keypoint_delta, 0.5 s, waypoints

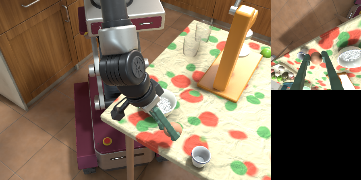R 90 613 423, 45 89 3, -53 24 81, 38. Camera 709, 0 73 68, 100 0 0

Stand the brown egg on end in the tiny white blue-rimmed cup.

R571479516451510449425514407
